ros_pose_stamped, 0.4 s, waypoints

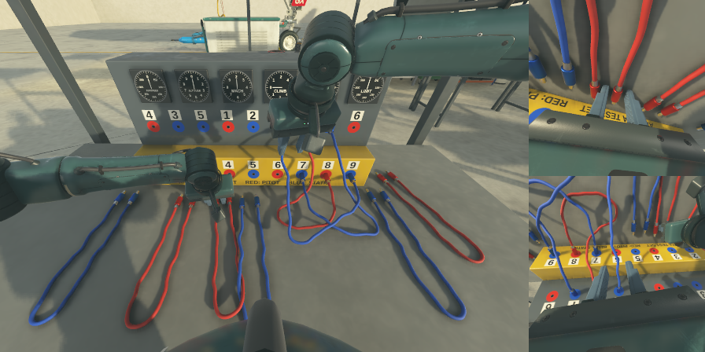R 483 -56 218, 42 9 -90, -23 97 -1, 31. L 519 142 15, 41 7 -91, -17 98 0, 29. Base. Head 0 40. Camera 114 0 443, 77 0 -64, 0 -100 0
right_pose: {position: {x: 0.4826, y: -0.0559, z: 0.2177}, orientation: {x: -0.112, y: 0.969, z: 0.021, w: 0.217}}
right_gripper: {position: 0.0308}
left_pose: {position: {x: 0.5193, y: 0.1415, z: 0.0151}, orientation: {x: -0.085, y: 0.973, z: 0.019, w: 0.214}}
left_gripper: {position: 0.0291}
base: {forward: 0.0000, left: 0.0000, turn_left: 0.000}
head: {pan: 0.001, tilt: 0.691}

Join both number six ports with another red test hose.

right_pose: {position: {x: 0.4830, y: -0.0561, z: 0.2175}, orientation: {x: -0.113, y: 0.969, z: 0.021, w: 0.217}}
left_pose: {position: {x: 0.5193, y: 0.1416, z: 0.0151}, orientation: {x: -0.085, y: 0.973, z: 0.018, w: 0.214}}
left_gripper: {position: 0.0003}
head: {pan: 0.000, tilt: 0.690}
